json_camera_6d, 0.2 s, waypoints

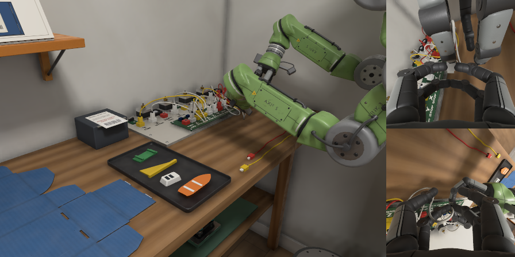R 210 -117 1006, -44 90 2, -24 -10 -97, 38, tips 19 -32 147, 18 23 146, -18 10 144, -18 -7 142. L 170 -93 1020, 17 12 98, 74 64 -21, 10, tips 18 13 130, 18 -13 130, -18 -6 130, -18 6 130. Base. Camera 416, 1 -91 -41
{"right": {"position": [0.210, -0.117, 1.006], "rotation": [0.864, 0.432, -0.260, -0.242, -0.099, -0.965], "gripper": 0.038, "thumb": [0.019, -0.032, 0.147], "index": [0.018, 0.023, 0.146], "middle": [-0.018, 0.010, 0.144], "ring": [-0.018, -0.007, 0.142]}, "left": {"position": [0.170, -0.093, 1.020], "rotation": [0.653, -0.757, -0.018, 0.738, 0.641, -0.209], "gripper": 0.010, "thumb": [0.018, 0.013, 0.130], "index": [0.018, -0.013, 0.130], "middle": [-0.018, -0.006, 0.130], "ring": [-0.018, 0.006, 0.130]}, "base": [0.000, 0.000, 0.000]}

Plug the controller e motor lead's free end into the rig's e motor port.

{"right": {"position": [0.210, -0.118, 1.006], "rotation": [0.863, 0.433, -0.259, -0.240, -0.100, -0.966], "gripper": 0.038, "thumb": [0.019, -0.032, 0.147], "index": [0.018, 0.023, 0.146], "middle": [-0.018, -0.007, 0.135], "ring": [-0.018, 0.010, 0.131]}, "left": {"position": [0.169, -0.093, 1.021], "rotation": [0.650, -0.760, -0.010, 0.741, 0.637, -0.214], "gripper": 0.000, "thumb": [0.018, 0.006, 0.126], "index": [0.017, -0.003, 0.126], "middle": [-0.018, 0.003, 0.125], "ring": [-0.018, -0.003, 0.125]}, "base": [0.000, 0.000, 0.000]}
